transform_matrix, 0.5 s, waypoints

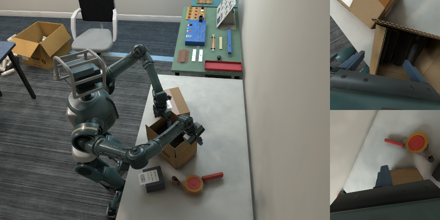R 621 -186 289, 41 2 -91, -71 -62 -33, 0. L 419 43 219, 1 0 -100, 66 -75 1, 110. Base. Camera 445 -1048 1496, 0 68 -73, 100 -3 -4
right matrix: 0.572 -0.712 0.407 0.621 -0.784 -0.621 0.016 -0.186 0.241 -0.328 -0.913 0.289; gripper: 0.000
left matrix: 0.751 0.660 0.005 0.419 0.660 -0.751 -0.002 0.043 0.002 0.005 -1.000 0.219; gripper: 0.110
base: 0.000 0.000 0.000

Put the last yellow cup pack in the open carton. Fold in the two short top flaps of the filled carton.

right matrix: 0.630 -0.661 0.408 0.632 -0.717 -0.697 -0.023 -0.188 0.299 -0.278 -0.913 0.269
left matrix: 0.752 0.659 0.002 0.437 0.659 -0.752 0.000 0.021 0.001 0.001 -1.000 0.169
